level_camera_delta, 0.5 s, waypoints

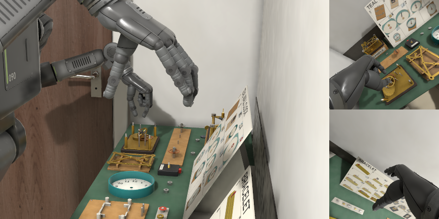R -19 186 715, 0 100 0, 99 0 -13, 96, tips 15 -12 123, 21 106 124, 4 106 125, -13 107 122, -28 104 102. L -74 498 1637, 0 100 -8, -97 2 24, 6, tips 15 -32 124, 15 -62 126, 6 -44 74, -10 -40 65, -21 -39 59. Base. Camera 621, 1 28 96, 100 -2 0

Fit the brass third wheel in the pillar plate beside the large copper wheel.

R501500501500500500500t500500500 L502530511481571515499t500501499i499501499m500500500r500500500l500500499 B500500500
